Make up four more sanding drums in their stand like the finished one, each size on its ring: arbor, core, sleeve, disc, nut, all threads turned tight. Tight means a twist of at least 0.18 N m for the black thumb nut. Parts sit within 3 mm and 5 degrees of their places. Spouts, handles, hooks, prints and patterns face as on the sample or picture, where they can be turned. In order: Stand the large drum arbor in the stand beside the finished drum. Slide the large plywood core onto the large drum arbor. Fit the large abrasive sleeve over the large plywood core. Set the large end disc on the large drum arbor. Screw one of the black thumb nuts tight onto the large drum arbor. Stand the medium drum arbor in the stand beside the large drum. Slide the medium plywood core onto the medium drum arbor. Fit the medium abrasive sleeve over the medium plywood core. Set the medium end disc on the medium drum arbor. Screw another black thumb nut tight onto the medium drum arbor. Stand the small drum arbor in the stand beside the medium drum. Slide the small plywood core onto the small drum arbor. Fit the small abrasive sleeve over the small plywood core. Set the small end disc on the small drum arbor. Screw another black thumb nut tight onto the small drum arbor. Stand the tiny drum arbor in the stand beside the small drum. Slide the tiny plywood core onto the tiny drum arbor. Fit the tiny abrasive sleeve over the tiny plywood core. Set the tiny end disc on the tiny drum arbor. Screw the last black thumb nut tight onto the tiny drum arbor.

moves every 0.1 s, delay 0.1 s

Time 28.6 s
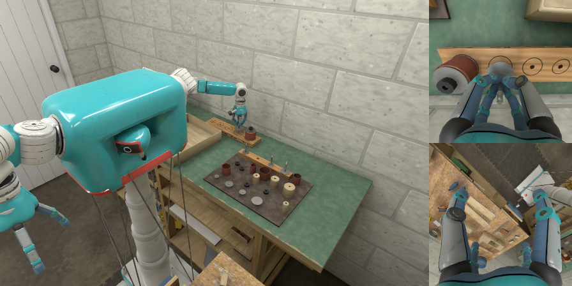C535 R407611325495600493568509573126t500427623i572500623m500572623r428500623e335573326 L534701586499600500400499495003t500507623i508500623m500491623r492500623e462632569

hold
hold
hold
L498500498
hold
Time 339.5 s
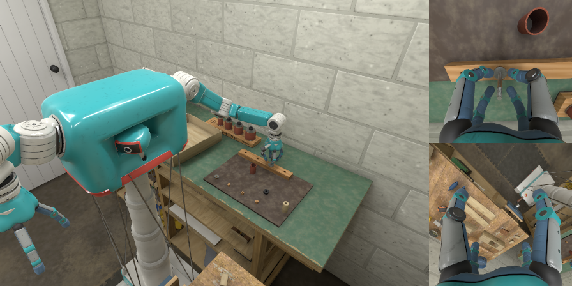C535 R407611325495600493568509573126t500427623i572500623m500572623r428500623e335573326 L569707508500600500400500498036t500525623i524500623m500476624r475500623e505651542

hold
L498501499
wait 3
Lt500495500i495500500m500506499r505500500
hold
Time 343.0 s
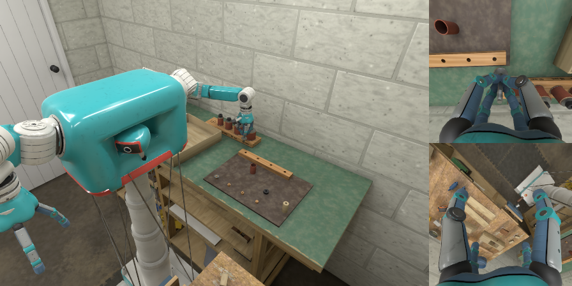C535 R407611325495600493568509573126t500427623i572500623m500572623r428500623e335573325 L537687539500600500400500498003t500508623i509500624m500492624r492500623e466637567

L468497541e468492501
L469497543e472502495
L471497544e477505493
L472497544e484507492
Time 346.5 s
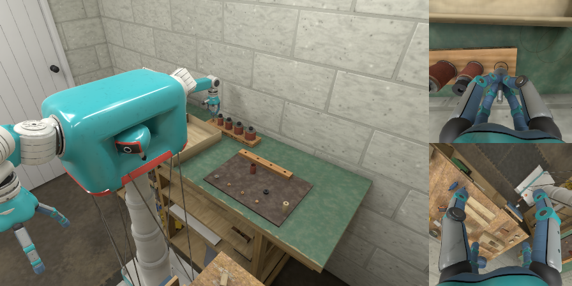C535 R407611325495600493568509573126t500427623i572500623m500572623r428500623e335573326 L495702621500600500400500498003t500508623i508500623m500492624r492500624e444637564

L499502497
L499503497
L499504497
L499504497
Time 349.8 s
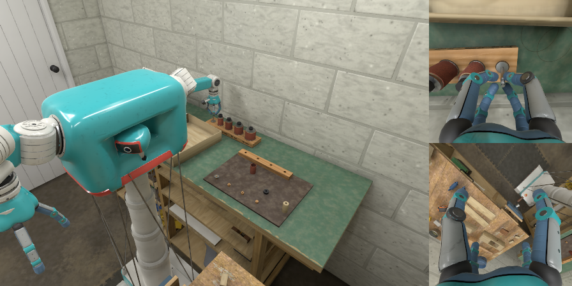C535 R407611325495600493568509573126t500427623i572500623m500572623r428500623e335573326 L496699620500600500400500498021t500518623i517500623m500484623r483500623e443636565

L515477458m500495500
L518487452500499500500
L520493449e514515497
L520498448
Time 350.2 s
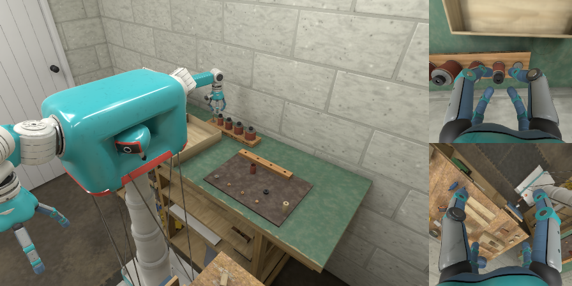C535 R407611325495600493568509573126t500427623i572500623m500572623r428500623e335573325 L502687604500600501400500497039t500526623i526500623m500474623r474500623e437635563

L520501449499500500500
L520502449
L520502449
L519501449
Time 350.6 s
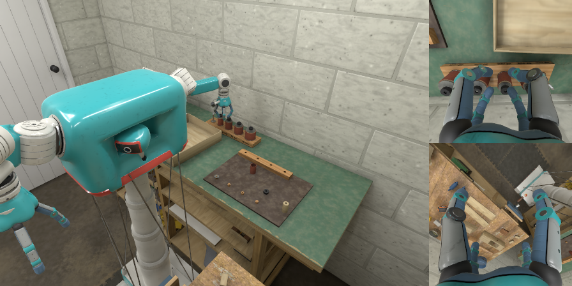C535 R407611325495600493568509573126t500427623i572500623m500572623r428500623e335573326 L512687582500600501400500497039t500527623i527500623m500474623r474500623e440641561

L520501448
L520501448499499500500e531507503
L520501449e533498509
L519502450e536495509
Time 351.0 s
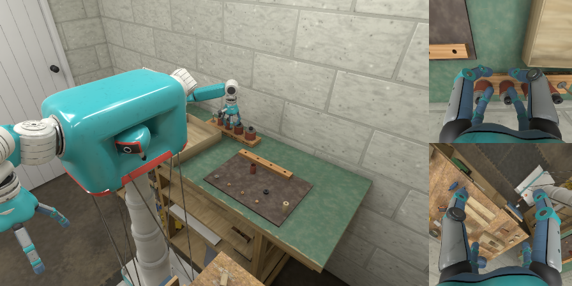C535 R407611325495600493568509573126t500427623i572500623m500572623r428500623e335573326 L521687560500600500400500496039t500527623i527500623m500474623r474500623e448646560

L519502449e540494508
L520501449500499500500e544493507
L520501449e547494504
L519501449e549494500
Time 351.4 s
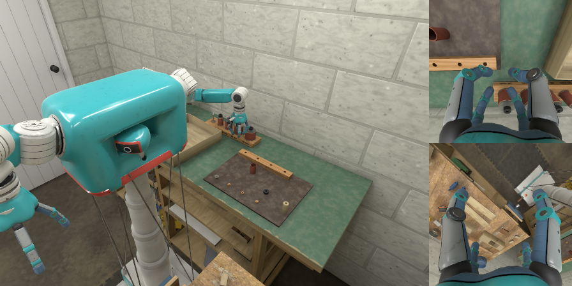C535 R407611325495600493568509573126t500427623i572500623m500572623r428500623e335573326 L530688538500600501400500496039t500527623i527500623m500474623r473500623e462643563

L519501450e549498494
L520501449499499500500e551496490
L520502449e549500485
L519501449e546506478
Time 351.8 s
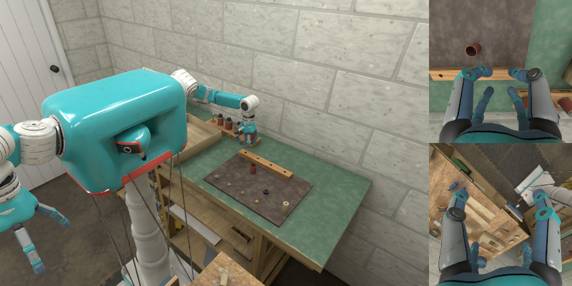C535 R407611325495600493568509573126t500427623i572500623m500572623r428500623e335573326 L538688519500600501400500495039t500527623i527500623m500474623r473500623e484641561

L519501449e545502476
L519501450500499500500e543501472
L520501450
L520501448e535505466
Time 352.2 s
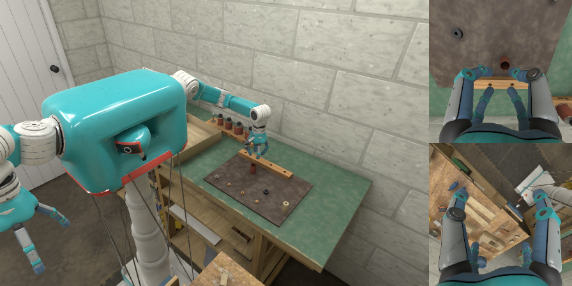C535 R407611325495600493568509573126t500427623i572500623m500572623r428500623e335573326 L548689495500600501400500494039t500527623i527500623m500474623r473500623e505643550

L519501448e534499466
L520501450e529502464
L520501449499499500500e524506459
L519502449
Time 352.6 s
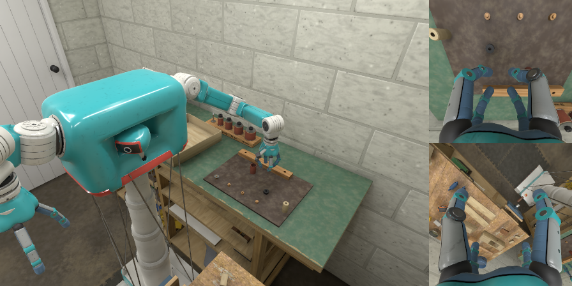C535 R407611325495600493568509573126t500427623i572500623m500572623r428500623e335573326 L557689475500600501400500494039t500527623i527500623m500474623r473500623e521645532

L519504450
L519509451
L519513453
L515519461500500499500
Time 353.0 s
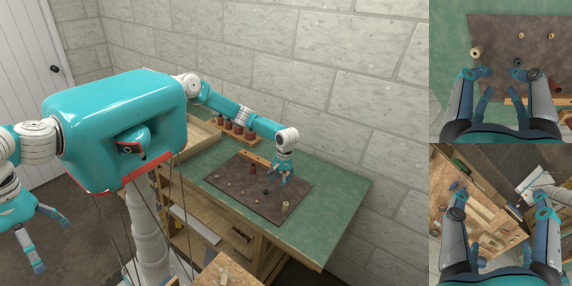C535 R407611325495600493568509573126t500427623i572500623m500572623r428500623e335573326 L566691453499600500400499493039t500527623i527500623m500474623r473500623e529647509

L511523471
L506521484
L501516494
L499510498
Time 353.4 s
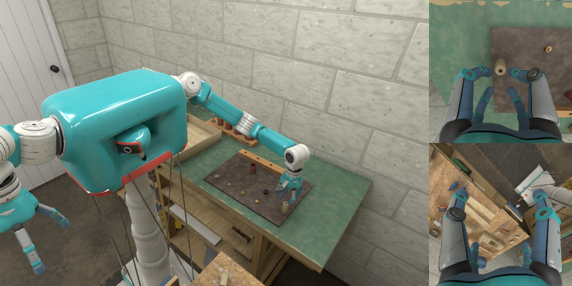C535 R407611325495600493568509573126t500427623i572500623m500572623r428500623e335573326 L572701437499600501400499493039t500527623i527500623m500474623r473500623e531648495

L498506499
L498503499
L498502500
hold
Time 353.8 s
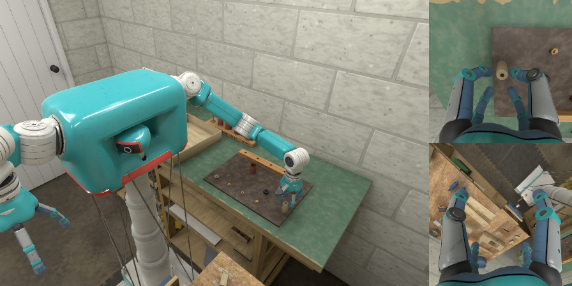C535 R407611325495600493568509573126t500427623i572500623m500572623r428500623e335573326 L573704437500600500400500493039t500527623i527500623m500474623r473500623e530649494

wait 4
L498500500
hold
hold
hold
L497508500
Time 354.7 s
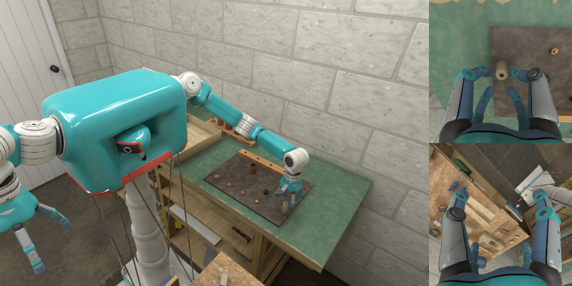C535 R407611325495600493568509573126t500427623i572500623m500572623r428500623e335573326 L573704437500600500400500493039t500527623i527500623m500474623r473500623e530650494

L496515500
L496516500
L497512500
L498509500
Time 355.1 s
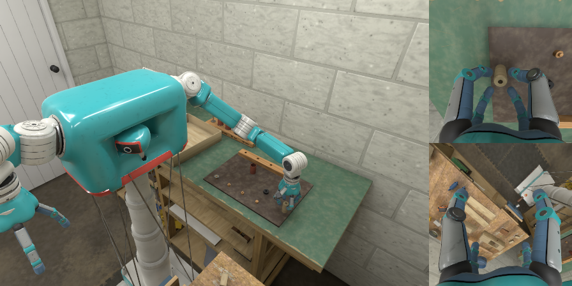C535 R407611325495600493568509573126t500427623i572500623m500572623r428500623e335573326 L572709437499600500400499493039t500527623i527500623m500474623r473500623e529651494

L498506499
L498503499
hold
L499501499
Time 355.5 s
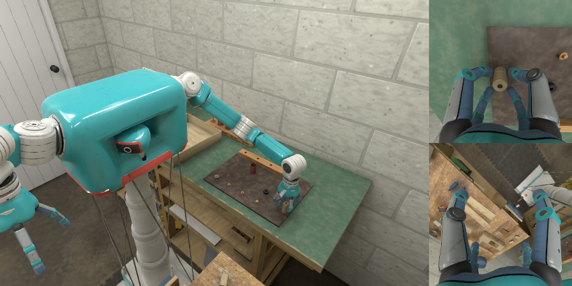C535 R407611325495600493568509573126t500427623i572500623m500572623r428500623e335573326 L572711437500600500400500493039t500527623i527500623m500474623r473500623e528652494

hold
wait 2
Lt500494500i496500500m500505500r505500500
L498500500
Lt500494500m500506500r505500500
